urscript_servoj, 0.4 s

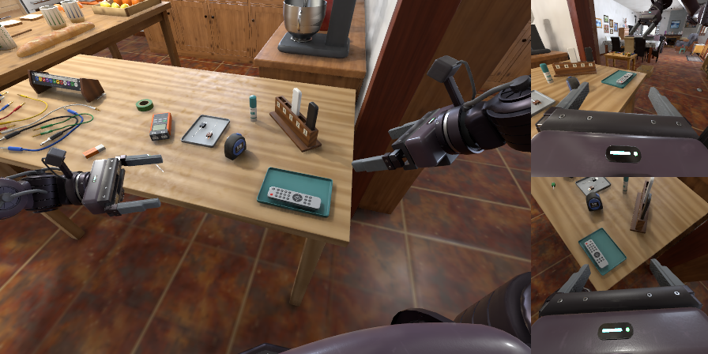R joints 84 120 -51 144 -64 17 -75, 379 -341 1035, 66 18 -73, 37 -92 11, 110. L joints 61 53 -67 85 -39 60 -140, 525 89 949, -11 -99 -7, -99 11 -9, 110. Torso joints 619. Camera 129 -26 1329, 64 -22 -74, -33 -95 0
servoj([1.4714, 2.0861, -0.8961, 2.5181, -1.1127, 0.2913, -1.3097]) # right
rq_move(0) # right
servoj([1.0617, 0.9303, -1.1706, 1.4846, -0.6855, 1.0483, -2.4384]) # left
rq_move(0) # left
set_torso([0.619])

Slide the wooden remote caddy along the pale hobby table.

servoj([1.4802, 2.0812, -0.8877, 2.5153, -1.1275, 0.2997, -1.3074]) # right
servoj([1.0582, 0.9289, -1.1558, 1.4854, -0.7002, 1.0448, -2.4431]) # left
set_torso([0.609])
